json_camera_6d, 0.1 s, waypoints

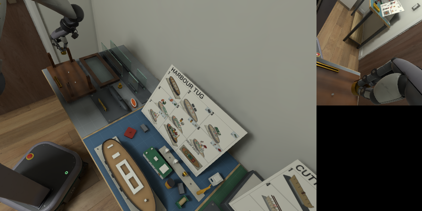R -477 -281 844, -15 58 80, -98 3 -20, 0, tips 13 32 104, 20 42 106, 4 46 105, -9 36 47. Base. Camera 1565, 15 -58 -80
{"arm": {"position": [-0.477, -0.281, 0.844], "rotation": [0.143, 0.811, -0.568, -0.978, 0.029, -0.204], "gripper": 0.000, "thumb": [0.013, 0.032, 0.104], "index": [0.020, 0.042, 0.106], "middle": [0.004, 0.046, 0.105], "ring": [-0.009, 0.036, 0.047]}, "base": [0.000, 0.000, 0.000]}

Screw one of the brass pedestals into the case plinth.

{"arm": {"position": [-0.488, -0.271, 0.854], "rotation": [0.135, 0.811, -0.569, -0.979, 0.021, -0.202], "gripper": 0.000, "thumb": [0.011, 0.039, 0.102], "index": [0.020, 0.040, 0.105], "middle": [0.005, 0.041, 0.103], "ring": [-0.008, 0.035, 0.048]}, "base": [0.000, 0.001, 0.000]}
